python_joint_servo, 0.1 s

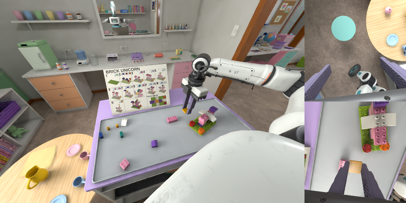R joints 99 91 -98 114 -90 91 -51, 350 -453 125, 1 0 -100, -96 27 -1, 31. L joints -51 69 73 121 -91 114 -111, 255 500 180, 0 0 -100, 84 -55 0, 128. Torso joints 333. Base. Head -37 40. Camera 137 -51 531, 61 -46 -65, -60 -80 0
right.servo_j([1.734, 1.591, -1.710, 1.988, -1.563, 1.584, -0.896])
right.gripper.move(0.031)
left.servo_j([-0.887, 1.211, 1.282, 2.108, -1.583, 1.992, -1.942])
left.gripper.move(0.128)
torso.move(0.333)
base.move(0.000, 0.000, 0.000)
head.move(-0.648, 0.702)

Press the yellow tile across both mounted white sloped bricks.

right.servo_j([1.738, 1.750, -1.660, 1.969, -1.571, 1.649, -1.195])
right.gripper.move(0.021)
left.servo_j([-0.887, 1.211, 1.282, 2.109, -1.583, 1.992, -1.941])
head.move(-0.646, 0.702)
